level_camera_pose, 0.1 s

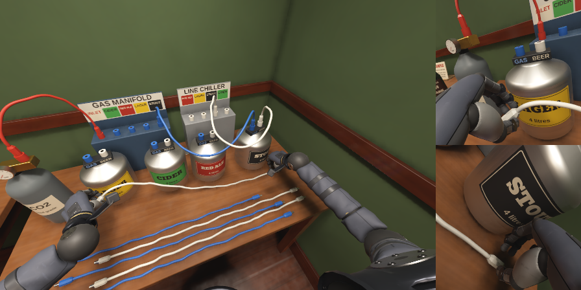R 282 639 526, 19 97 16, -38 -8 92, 23, tips 15 28 125, 24 66 125, 6 65 125, -9 40 66, -21 39 60. L -410 519 286, -13 82 56, 80 42 -43, 12, tips 15 -33 124, 24 -60 125, 6 -59 125, -10 -43 56, -22 -42 51. Base. Camera 682, 0 68 74, 100 0 0
R570660381519597516462492592023t500500500i500500500m500500500r500500500l500500500 L398630322487582556580542457012t500500500i500500500m500500500r500500500l500500500 B500500500

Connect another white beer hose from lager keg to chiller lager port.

R570664382519597516462492592022i500499500m500499500r500500499 L398630321487582556580542457000t502478492i498510496m500509495r500501500l501501500
